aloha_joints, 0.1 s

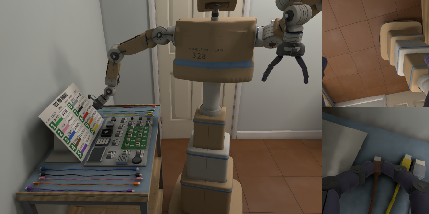R joints 15 76 -115 64 30 -35 -117, 129 -793 14, 38 -66 -64, -87 -50 0, 6, tips 0 -9 145, 0 13 147. L joints 143 35 -122 103 -83 41 -122, 360 303 416, 0 0 -100, 0 -100 0, 126, tips 0 75 146, 0 -74 147. Torso joints 660. Base. Camera 1364 98 772, -86 -26 -45, -27 96 -5
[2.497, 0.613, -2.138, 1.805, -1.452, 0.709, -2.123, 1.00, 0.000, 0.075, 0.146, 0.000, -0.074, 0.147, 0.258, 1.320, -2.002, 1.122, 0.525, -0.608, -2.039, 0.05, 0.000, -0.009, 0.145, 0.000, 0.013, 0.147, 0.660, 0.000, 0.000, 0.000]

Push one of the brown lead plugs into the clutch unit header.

[2.497, 0.613, -2.138, 1.805, -1.452, 0.709, -2.124, 1.00, 0.000, 0.075, 0.146, 0.000, -0.074, 0.147, 0.257, 1.317, -2.002, 1.120, 0.527, -0.603, -2.037, 0.00, 0.000, 0.018, 0.127, 0.000, -0.031, 0.114, 0.659, 0.000, 0.000, 0.001]
